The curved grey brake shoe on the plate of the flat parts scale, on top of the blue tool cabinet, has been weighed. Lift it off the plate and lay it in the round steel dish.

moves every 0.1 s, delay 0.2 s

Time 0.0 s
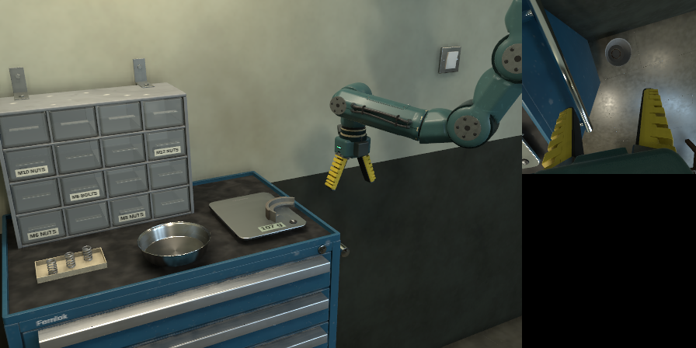C521 R556627559500600500589500545092e609572506

hold
R499498499500496501500
R497494497501489502492
R494489494502480503500
R491486491503473505488
R489485490503469506500
R489486488503467505486
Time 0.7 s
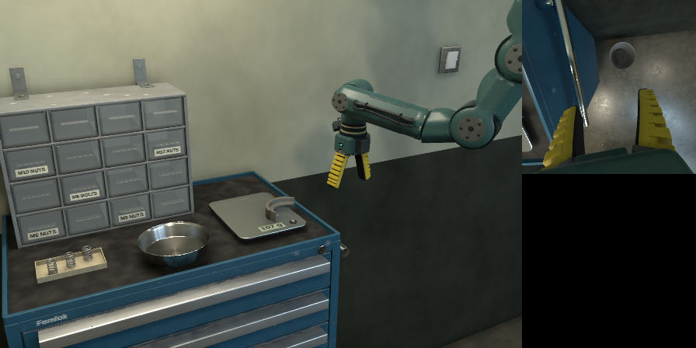C521 R553622556493600502569503572074e611572504

R487487487503467505500
R486490486503468506486
R486492486503468506500
R486493486503469505492
R488495488502474504500
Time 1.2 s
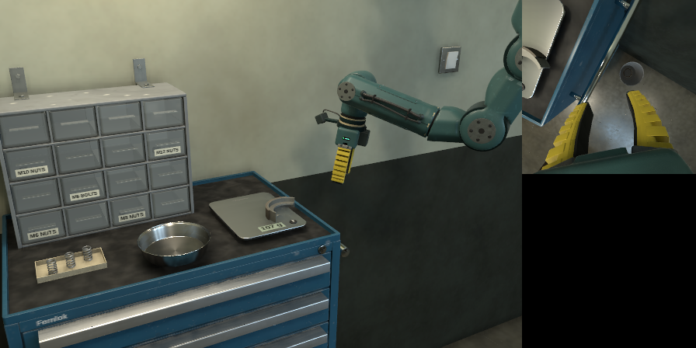C521 R547616549483599501520502598054e614572502

R492497491501481504500
R495498495501489503500
R498500498500495501500
R499500500500499500500
R500500500
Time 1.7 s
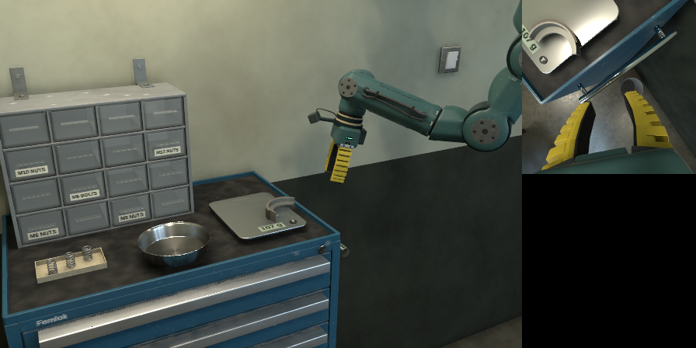C521 R543615545478597498489500599051e614572501

hold
B502500503
B506500512
B512500525
B519500537
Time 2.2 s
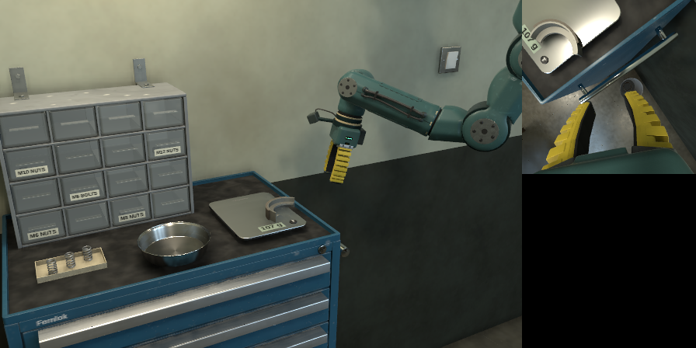C521 R542615545478597497488500599051e614572502

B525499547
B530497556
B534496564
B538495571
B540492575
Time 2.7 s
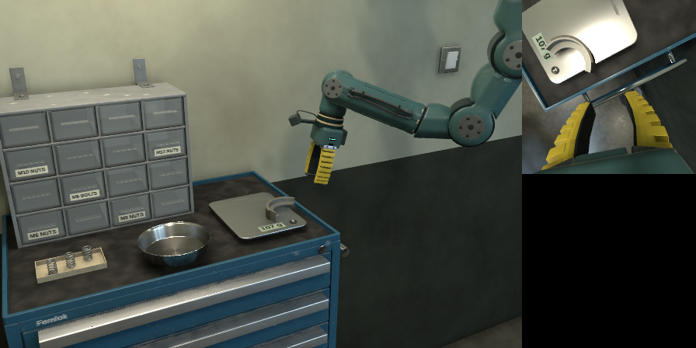C521 R528615541479597494470500595051e607572513

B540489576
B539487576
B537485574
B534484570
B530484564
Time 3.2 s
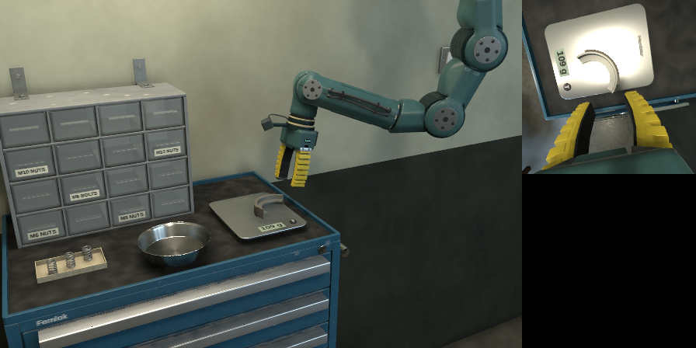C521 R513615535481598488444500583051e597572530

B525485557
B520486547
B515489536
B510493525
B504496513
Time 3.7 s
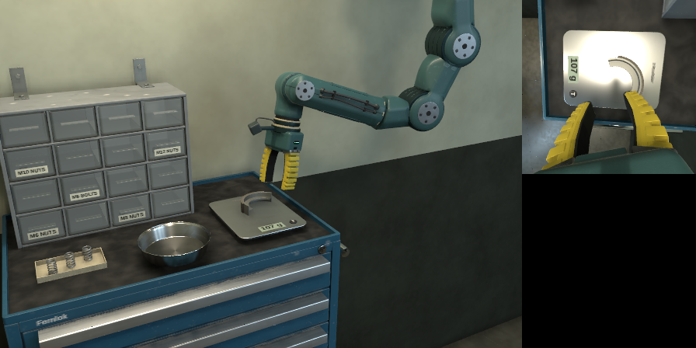C521 R507615530484598484428500569051e590572541

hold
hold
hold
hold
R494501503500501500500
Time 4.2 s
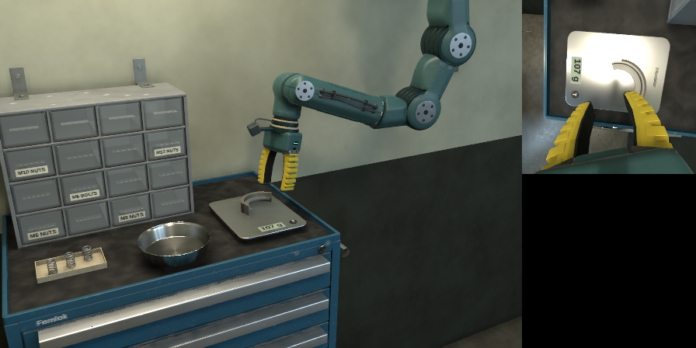C521 R507615529485597484427500568051e590572543

R488503507500502500500
R480504511500503500500
R476505514500504500503
R474508514500504500500
R478512513500503500500
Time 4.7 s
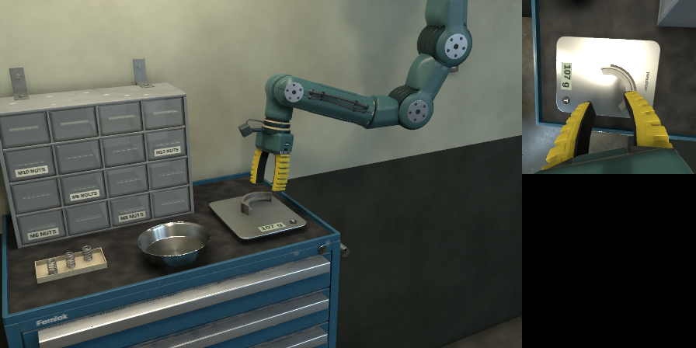C521 R499617534484597484430500572054e583571542

R486516508
R495518503
R500517500
R500512500
R500507500
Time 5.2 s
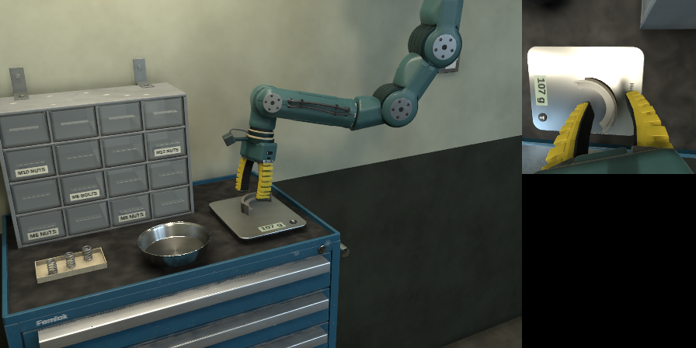C521 R493625537484598484432501573055e577570542

R501505500
R500503500
hold
hold
hold
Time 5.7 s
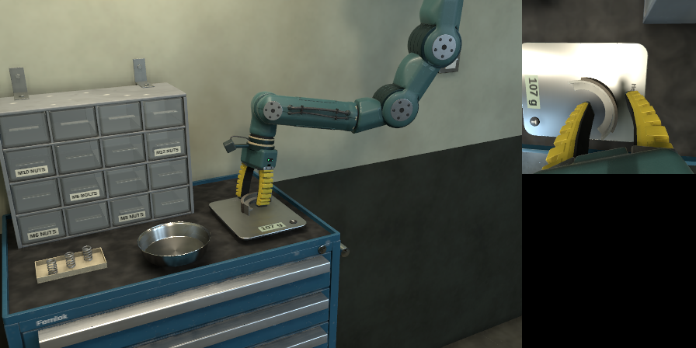C521 R492627537484597485432500573055e577570542

R499500500500500500483
R499500501500500500460
R499500501500500500460
R500500500500500500460
R500500500500500500464
R500500500
R500501500
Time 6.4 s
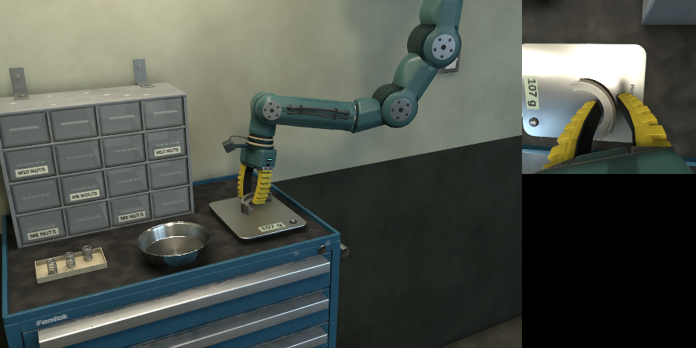C521 R492627537484597485432500573019e576570542

R500501500
R500495500500501500500
R500487499500503500500
R498477497500505500500
R495470494500506500500
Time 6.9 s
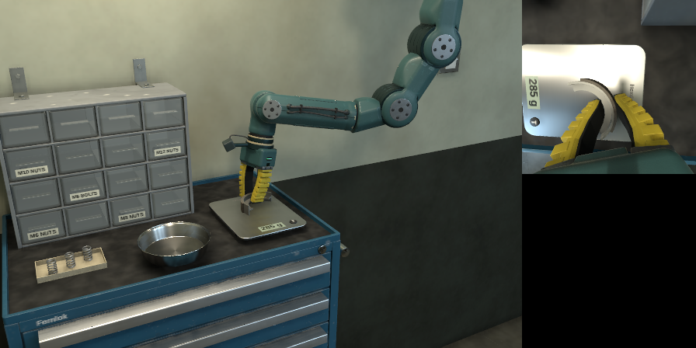C521 R492625538484597485433500574016e577570542

R488468485500506500500
R481472474500506500500
R474480465500506500500
R472487462500506500500
R472491461499506500500
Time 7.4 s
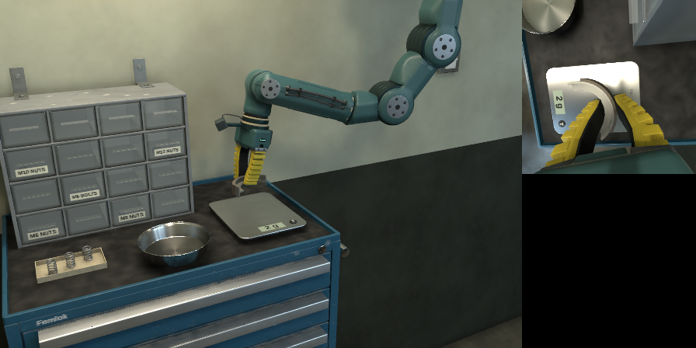C521 R484610527482598487442500582016e569566537

R472492460499506500500
R471491460500506501500
R471491460500506501500
R472492461499506501500
R472491462499506501500
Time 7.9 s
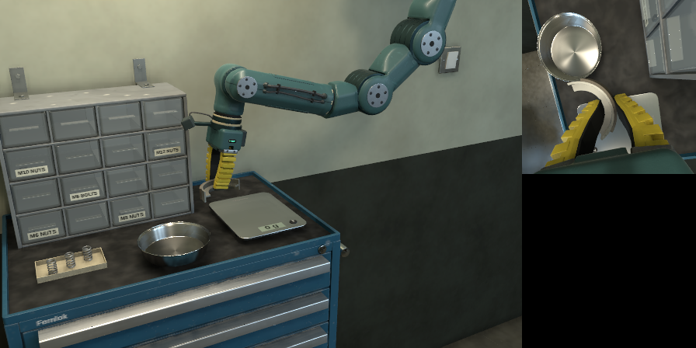C521 R469606505481598490452500588016e553555526

R476492466500506501500
R479493472500506501500
R485496479500505501500
R489496485499504501500
R494499491499502500500
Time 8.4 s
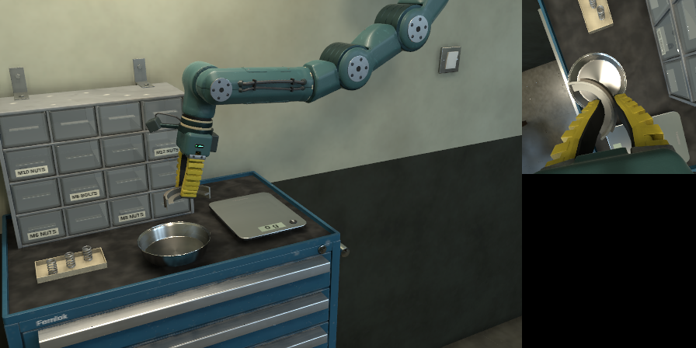C521 R457602488479597492462500593016e541538514

R496499496
R498499499
hold
hold
hold
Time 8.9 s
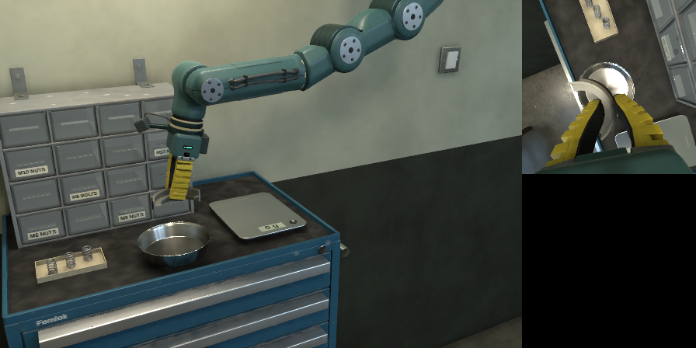C521 R455602485479597492464500593016e538533512

R500501500
R500507500e500508500
R500515500e500516500
R500522500e499520499
R499525500e499520499
R500526500e499521499
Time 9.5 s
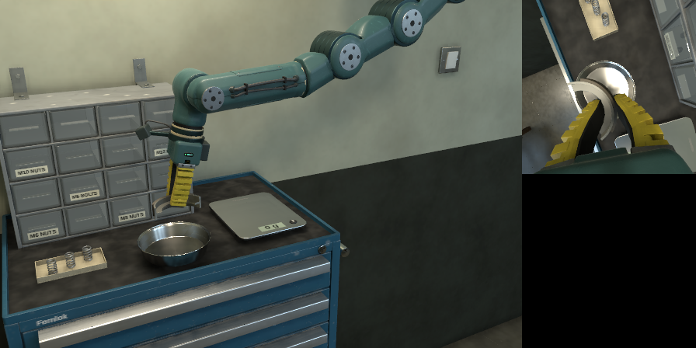C521 R455608485479597492464500593016e538539512

R500522500e500522500
R499520499e500522500
R499521500e500522500
R500522500e500522500
R500520500e500522500
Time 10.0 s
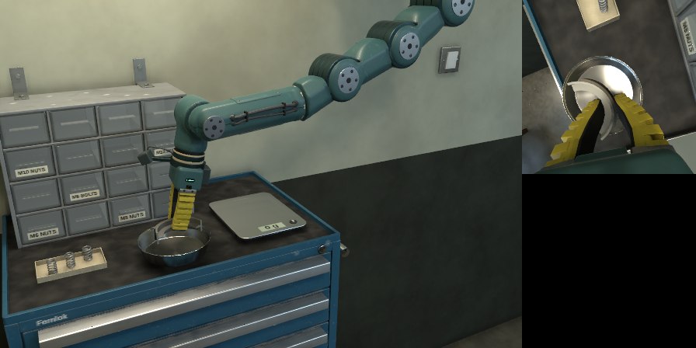C521 R455622485479597492464500593016e538550512

R500516500e501523500
R500509500e501518500
R500503500e500508500
hold
hold
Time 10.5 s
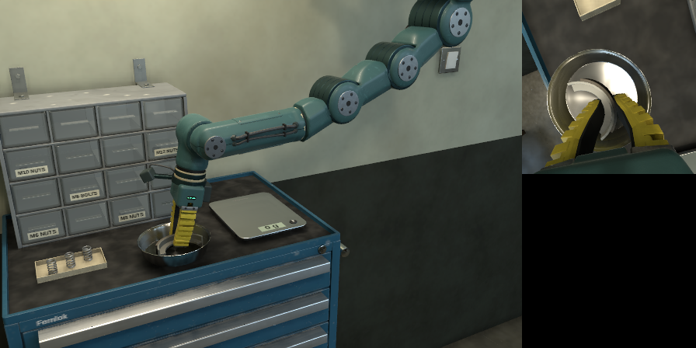C521 R455628485479597492464500593016e538560512

hold
hold
R500501500500500500525
hold
hold
hold
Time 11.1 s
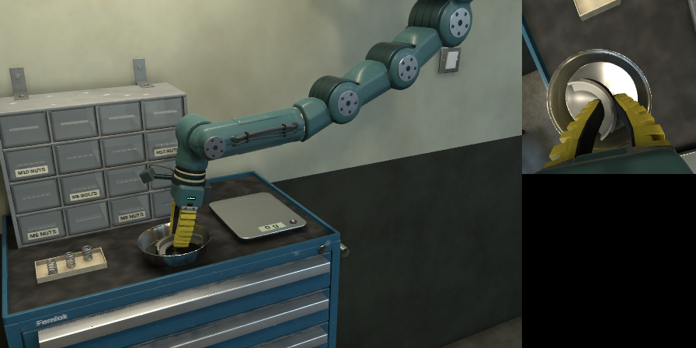C521 R455628485479597492464500593032e538559512

hold
hold
R500496500
R500490500
R500481500
R500471500
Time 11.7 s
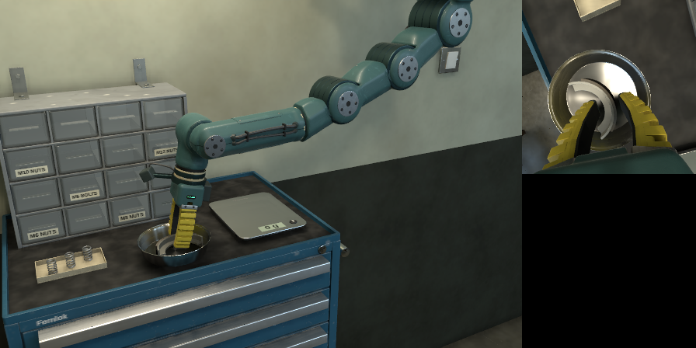C521 R455625485479597492464500593036e539560512

R500465500500500500529
R500464500
R500468500501500499540
R499474500501500499540
R500483500500500500528
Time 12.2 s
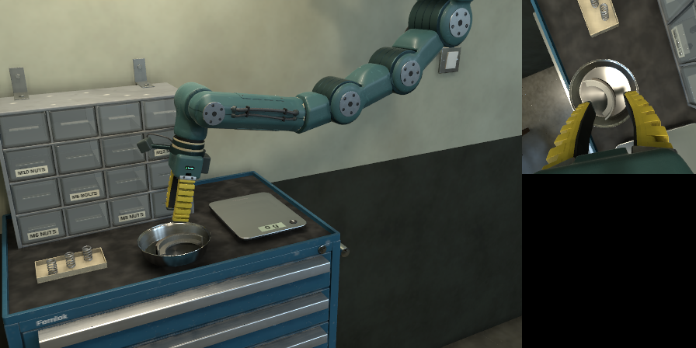C521 R455609485479597492464500593064e539559512

hold
hold
hold
R500499500
hold
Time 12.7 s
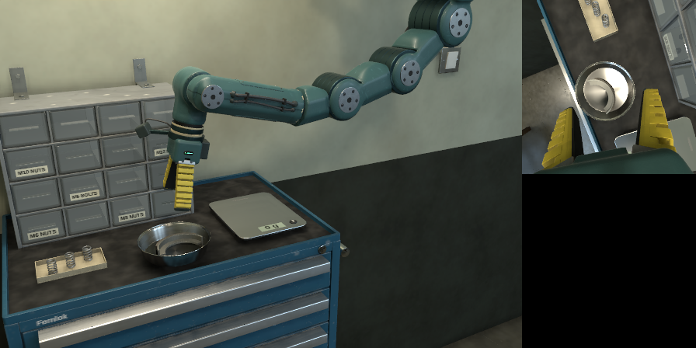C521 R455604485479597492464500593092e539558512

hold
hold
hold
hold
hold
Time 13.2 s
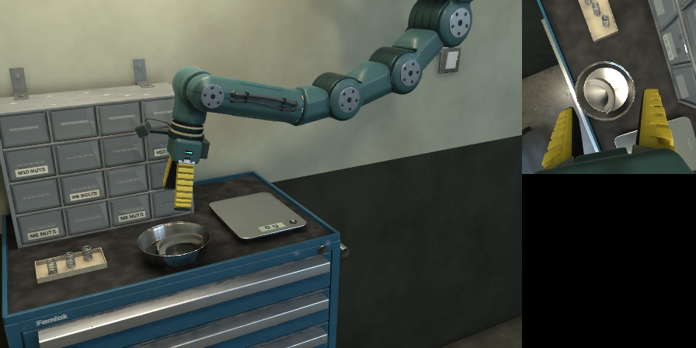C521 R455604485479597492464500593092e539558512

hold
hold
hold
hold
hold
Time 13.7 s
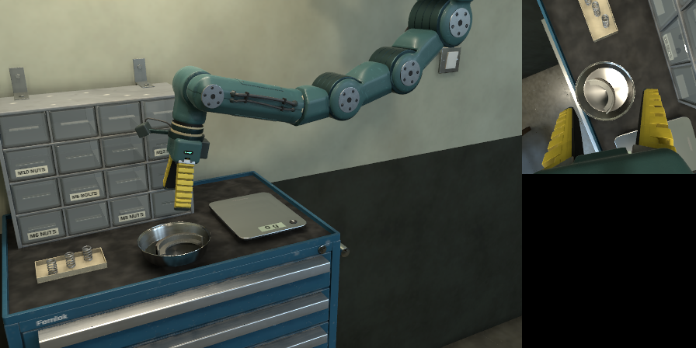C521 R455604485479597492464500593092e539558512

done
